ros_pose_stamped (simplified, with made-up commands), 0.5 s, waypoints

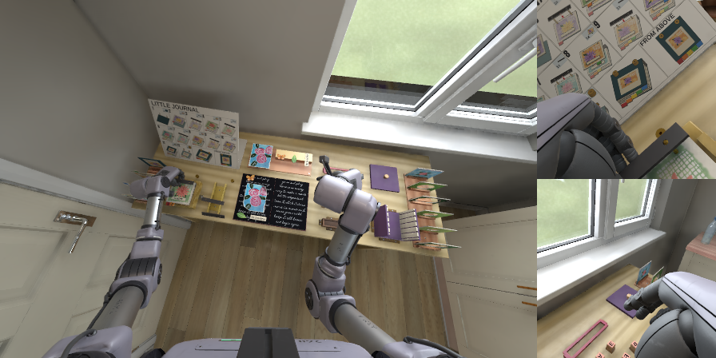R 455 -232 1152, 42 8 -90, 18 -98 0, 96, tips 15 -12 123, 26 105 124, 5 106 125, -16 106 122, -40 102 103. L 538 448 882, 4 6 -100, -97 23 -3, 15, tips 15 -31 124, 22 -62 125, 5 -60 125, -12 -42 56, -28 -40 51. Base. Camera 216 0 1722, 37 0 -93, 1 -100 0
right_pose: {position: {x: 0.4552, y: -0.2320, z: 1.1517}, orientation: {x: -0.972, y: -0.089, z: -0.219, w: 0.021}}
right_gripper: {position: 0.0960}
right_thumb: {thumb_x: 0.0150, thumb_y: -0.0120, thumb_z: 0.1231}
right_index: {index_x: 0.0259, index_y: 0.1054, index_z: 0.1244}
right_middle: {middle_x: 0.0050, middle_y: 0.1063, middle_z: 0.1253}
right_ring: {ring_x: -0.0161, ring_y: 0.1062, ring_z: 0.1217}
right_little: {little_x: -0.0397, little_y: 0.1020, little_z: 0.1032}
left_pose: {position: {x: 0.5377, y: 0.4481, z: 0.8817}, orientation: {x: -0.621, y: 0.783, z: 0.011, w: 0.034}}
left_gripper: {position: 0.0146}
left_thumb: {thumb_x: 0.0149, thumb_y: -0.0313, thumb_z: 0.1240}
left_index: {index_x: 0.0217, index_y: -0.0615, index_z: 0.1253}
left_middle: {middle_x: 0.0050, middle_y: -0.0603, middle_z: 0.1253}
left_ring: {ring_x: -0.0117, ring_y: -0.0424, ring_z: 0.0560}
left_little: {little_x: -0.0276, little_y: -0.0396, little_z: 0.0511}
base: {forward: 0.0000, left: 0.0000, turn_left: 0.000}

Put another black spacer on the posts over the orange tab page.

left_pose: {position: {x: 0.5379, y: 0.4479, z: 0.8688}, orientation: {x: -0.621, y: 0.783, z: 0.011, w: 0.034}}
left_gripper: {position: 0.0003}
left_thumb: {thumb_x: 0.0156, thumb_y: -0.0406, thumb_z: 0.1218}
left_index: {index_x: 0.0217, index_y: -0.0563, index_z: 0.1238}
left_middle: {middle_x: 0.0050, middle_y: -0.0561, middle_z: 0.1234}
left_ring: {ring_x: -0.0116, ring_y: -0.0425, ring_z: 0.0559}
left_little: {little_x: -0.0274, little_y: -0.0397, little_z: 0.0510}
base: {forward: 0.0000, left: 0.0001, turn_left: 0.000}
